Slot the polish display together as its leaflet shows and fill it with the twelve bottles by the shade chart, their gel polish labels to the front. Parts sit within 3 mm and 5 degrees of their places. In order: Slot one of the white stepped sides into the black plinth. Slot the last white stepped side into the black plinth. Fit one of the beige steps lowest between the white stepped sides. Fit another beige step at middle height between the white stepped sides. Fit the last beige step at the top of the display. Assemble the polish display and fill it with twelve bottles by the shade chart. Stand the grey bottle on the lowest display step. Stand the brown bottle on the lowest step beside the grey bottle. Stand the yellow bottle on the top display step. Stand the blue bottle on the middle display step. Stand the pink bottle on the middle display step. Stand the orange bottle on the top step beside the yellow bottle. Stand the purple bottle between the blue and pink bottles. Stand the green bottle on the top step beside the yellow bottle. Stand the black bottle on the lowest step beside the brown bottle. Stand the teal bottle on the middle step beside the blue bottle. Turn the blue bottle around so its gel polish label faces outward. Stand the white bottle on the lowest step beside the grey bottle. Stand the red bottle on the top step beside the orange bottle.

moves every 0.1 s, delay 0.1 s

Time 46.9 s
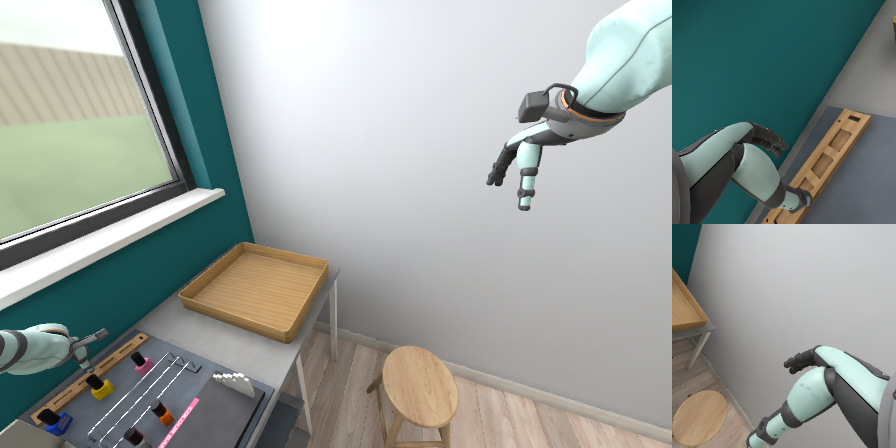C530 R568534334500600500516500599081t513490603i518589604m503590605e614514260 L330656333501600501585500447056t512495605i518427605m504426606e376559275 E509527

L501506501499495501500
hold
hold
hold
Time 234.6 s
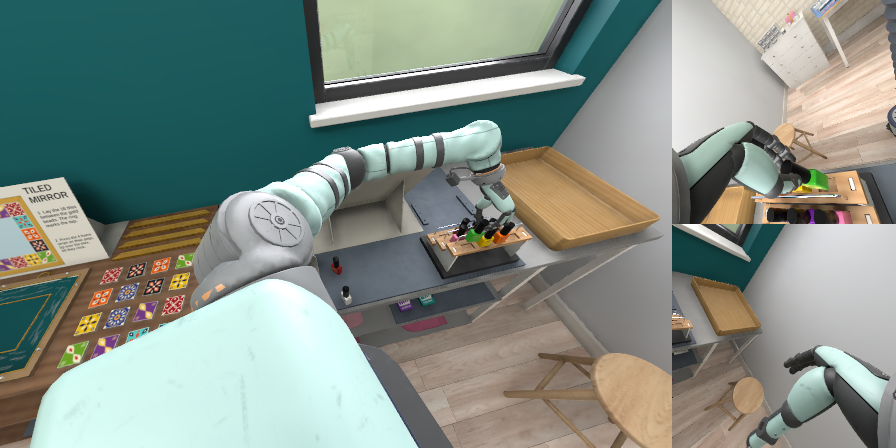C549 R627528248500600500586500551081t513490603i518589604m503590605e598508165 L586612341499600502431499572012t511475604i519451606m503451606e500574351 E560548

L497506500
hold
hold
hold
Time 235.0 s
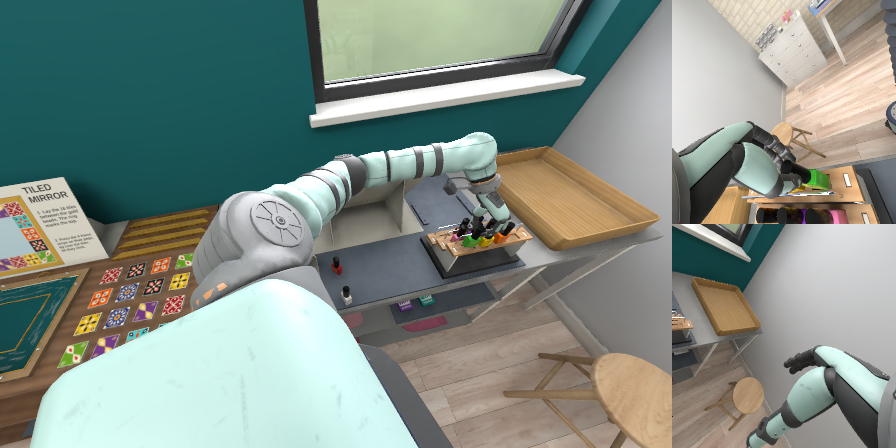C549 R627528248500600500586500551081t513490603i518589604m503590605e599508164 L587617341500600502431499572012t511475604i519451606m503451606e501577350 E560548

L499499501498492497500
L499500501497486495500
L498500501498490496500
L498500500
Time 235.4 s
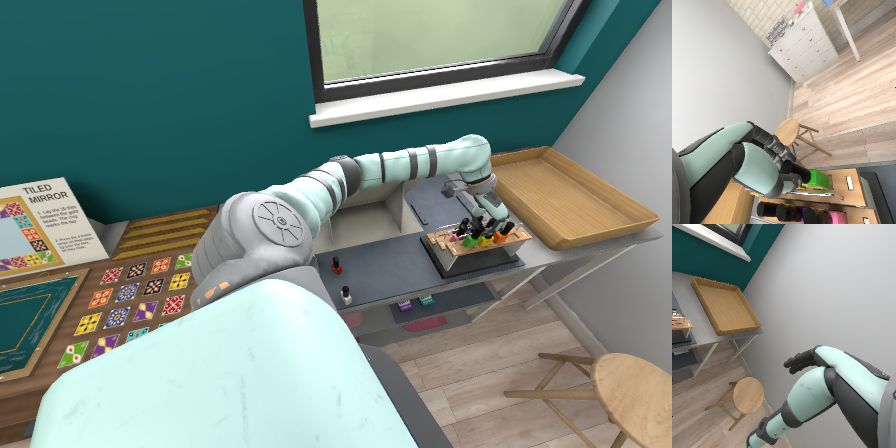C549 R627528248500600500586500551081t513490603i518589604m503590605e598508165 L587617341504600500422503563012t511475604i519451606m503451606e496579351 E560548

hold
hold
hold
hold
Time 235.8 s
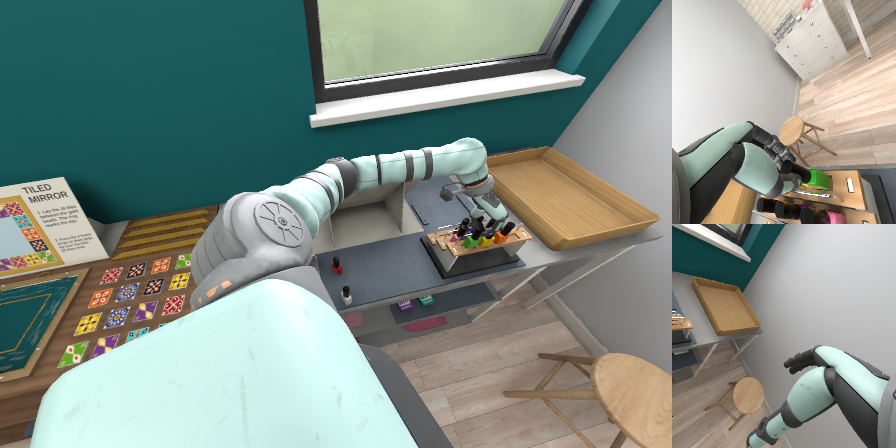C549 R627528248500600500586500551081t513490603i518589604m503590605e599508165 L587618342505600500422504562012t511475604i519451606m503451606e496579351 E560548

hold
hold
L498498499
hold
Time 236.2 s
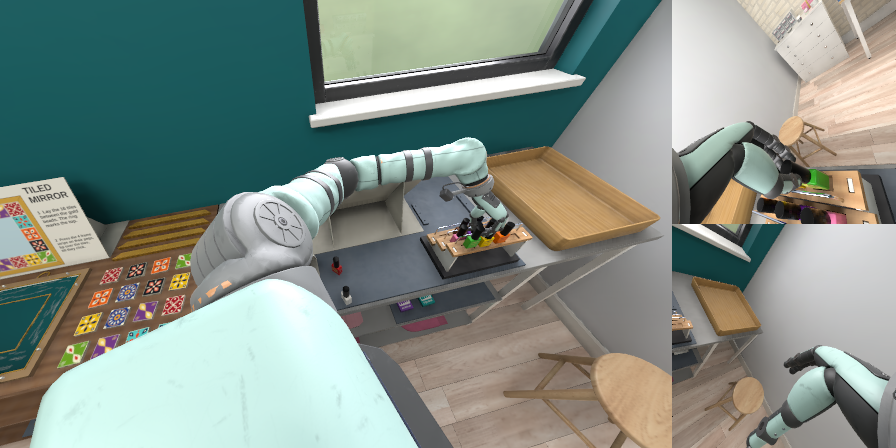C549 R627528248500600500586500551081t513490603i518589604m503590605e598508165 L587618342505600500422504562012t511475604i519451606m503451606e496579351 E560548

L498499500
hold
L499498499
hold
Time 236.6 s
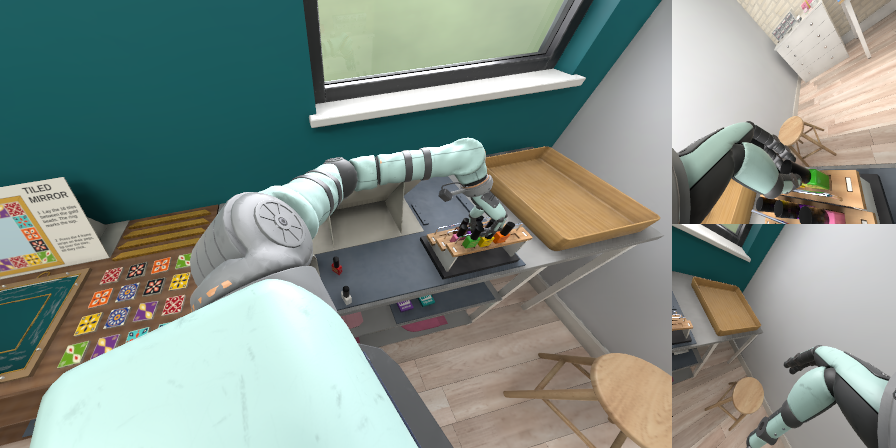C549 R627528248500600500586500551081t513490603i518589604m503590605e598508165 L586618342505600500422504562012t511475604i519451606m503451606e495579351 E560548

L499499499
L500500500
L500502500
L500505499
L499505499
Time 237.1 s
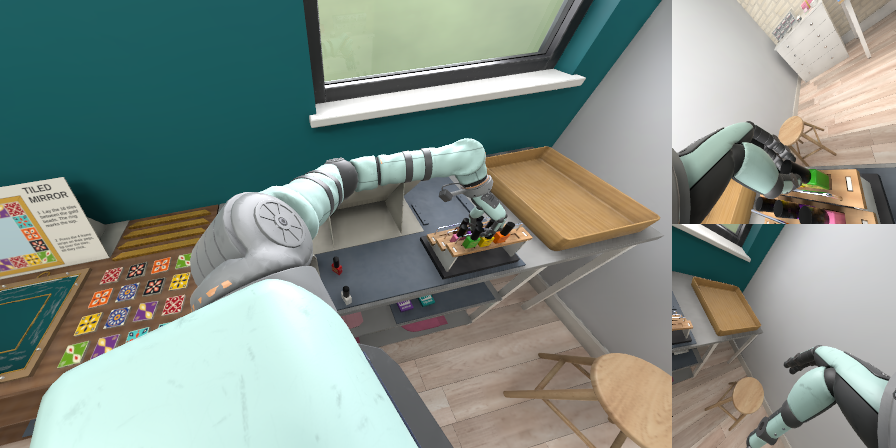C549 R627528248500600500586500551081t513490603i518589604m503590605e598508165 L587619342505600500422504562012t511475604i519451606m503451606e496580350 E560548

L499503499
L499501499
L499500499
hold
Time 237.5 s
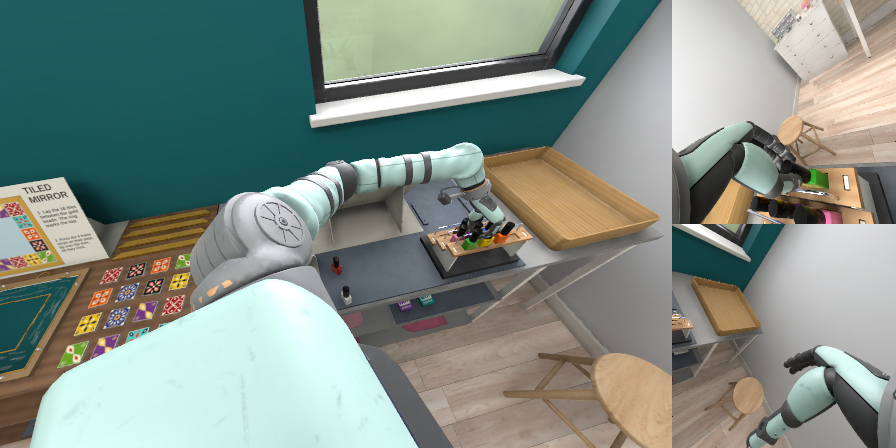C549 R627528248500600500586500551081t513490603i518589604m503590605e599508165 L587621342505600500422504562012t511475604i519451606m503451605e496580350 E560548

hold
Lt500498500i499500500m500499500
L499498499t501500500i500500501m500501500
Lt500501500i500499500m500499500
Lt500501500i500499500m500499500
Lt500502500i500498499m500497500
Lt500503500i500497500m500497500
Lt501505500i500494500m500493500
Lt501502500i500495500m501494500
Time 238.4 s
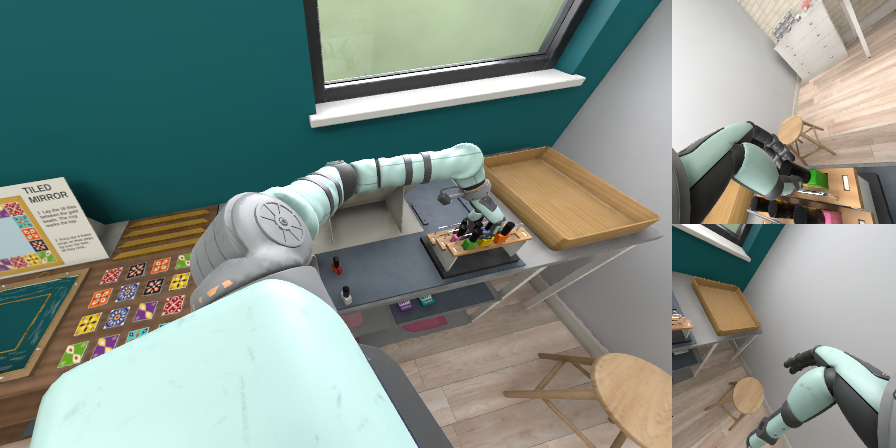C549 R627528248500600500586500551081t513490603i518589604m503590605e598508165 L587621342505600500422504562019t511479605i518447606m502447606e495580350 E560548

Lt501499500
L499496499t501499500
L499486499500499500500t501502500i499496500m500497500
L499474500500497500500
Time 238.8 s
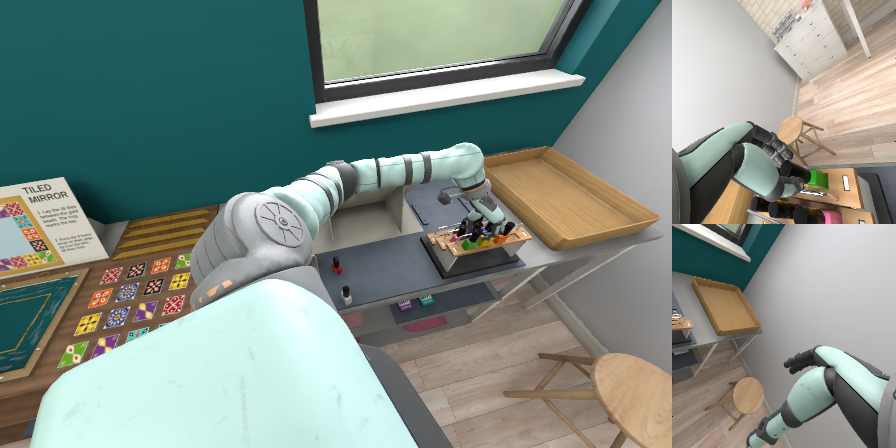C549 R627528248500600500586500551081t513490603i518589604m503590605e598508165 L587620342505600500422504562025t512480605i518443606m503442606e495579351 E560548

L497461501500491500500t500502500
L495450501500486500500
L487449506500484500500
L477454512500482500500
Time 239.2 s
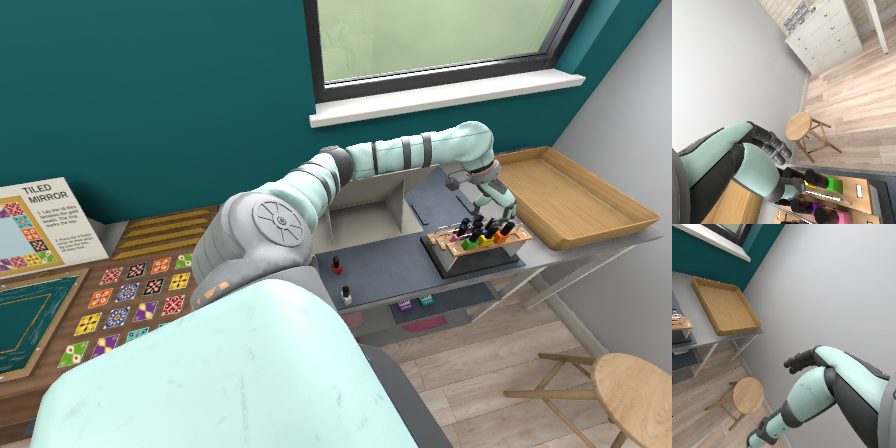C549 R627528248500600500586500551081t513490603i518589604m503590605e598508165 L586605342505600501414504552030t513482605i518439606m503440606e492572354 E560548

L466466518499480501500
L458478523499479501500
L454489525499479500500
L452497526500478501500e448482499
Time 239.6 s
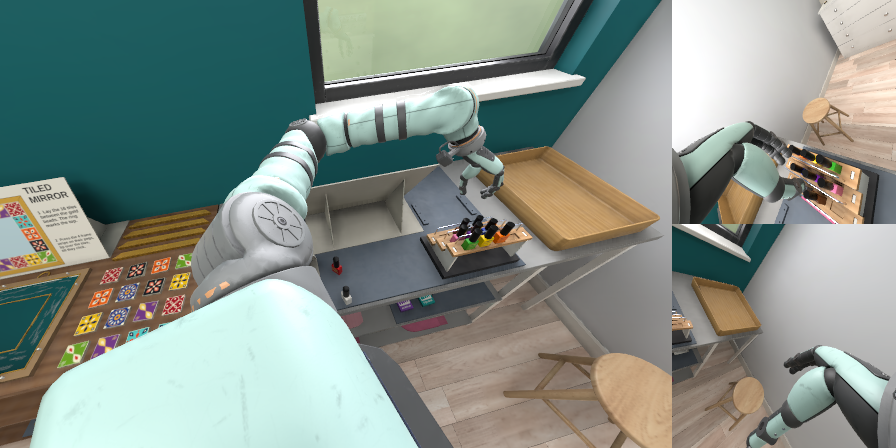C549 R627528248500600500586500551081t513490603i518589604m503590605e598508165 L572589350504600502403504524030t513482605i517439606m503440606e476560359 E560548

L452500527500476501500e451476495
L453500527499475501500
L453500527499475501500
L452500526500475501500
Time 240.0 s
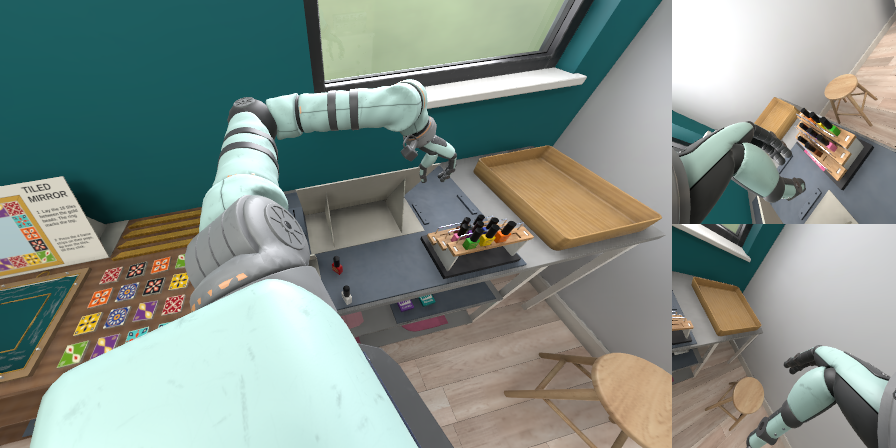C549 R627528248500600500586500551081t513490603i518589604m503590605e599507165 L551588362503600502401504487030t513482605i517439606m503440606e453547356 E560548

L452500525500474501500
L453500524500473501500
L453501524500473501500
L453503524499473501500
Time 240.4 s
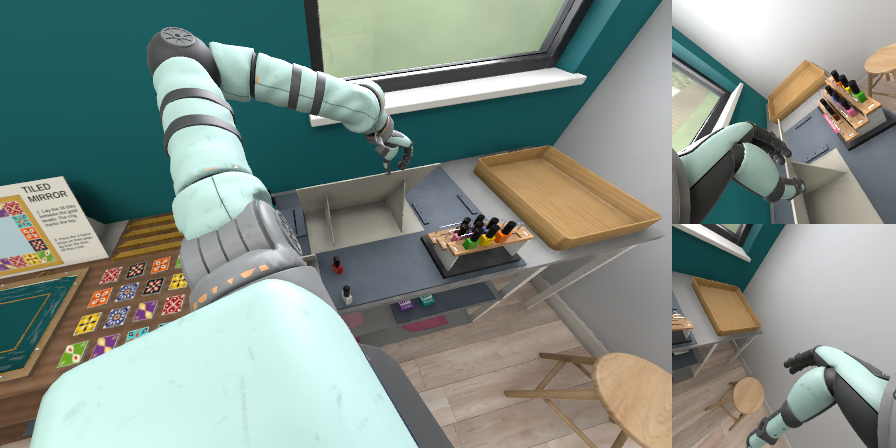C549 R627527248500600500586500551081t513490603i518589604m503590605e599507165 L530589373502600503414503449030t513482605i517439606m503440606e443519345 E560548

L452506525499472501500
L452509524500472501500
L452513522500472500500
L452516521500472500500
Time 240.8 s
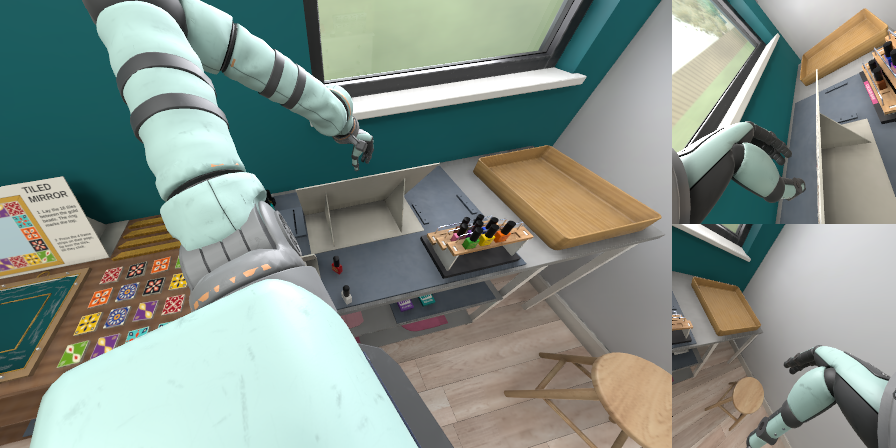C549 R627528248500600500586500551081t513490603i518589604m503590605e599507165 L509592384500600502442502418030t513482605i517439606m503440606e443505336 E560548

L453518520500472501500
L454520519500472501500
L455522518500473501500
L455523518500473501500
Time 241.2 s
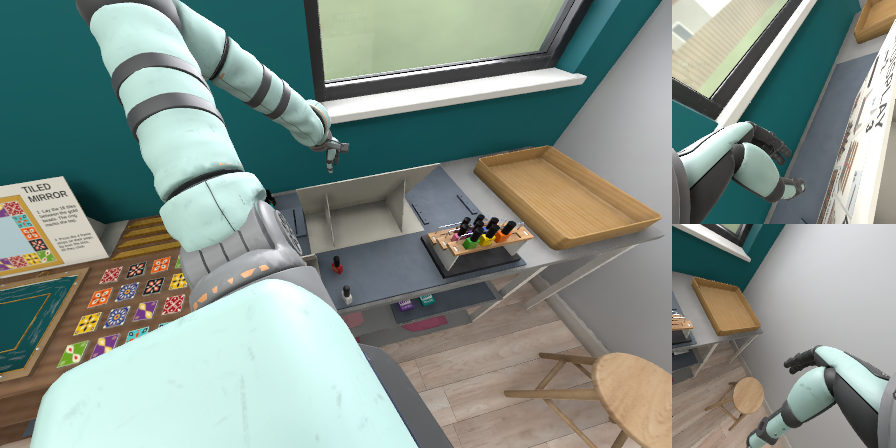C549 R627528248500600500586500551081t513490603i518589604m503590605e599507165 L486602394501600501487501401030t513482605i517439606m503440606e441508337 E560548

L455523518500473501500
L454522518501474501500
L454522518501475501500
L455523517500476501500
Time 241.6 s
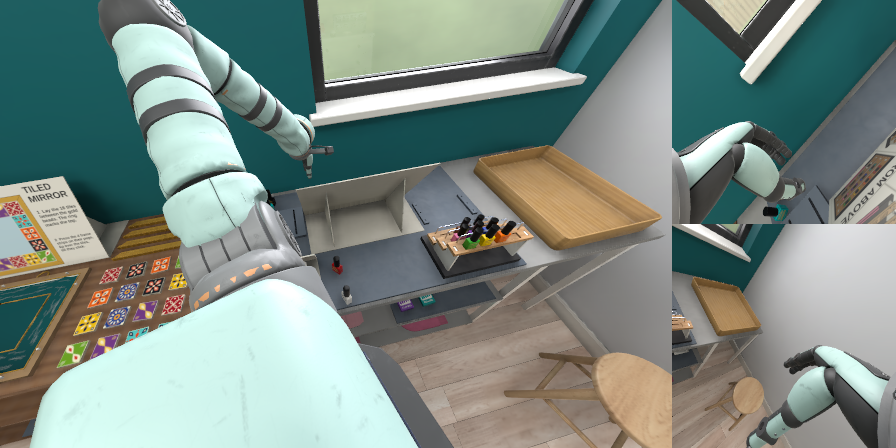C549 R627528248500600500586500551081t513490603i518589604m503590605e599507165 L468611402500600500522500402030t513482605i517439606m503440606e440512340 E560548

L455523517500477501500
L455523517500478500500
L455523517500479500500
L454523517500480501500
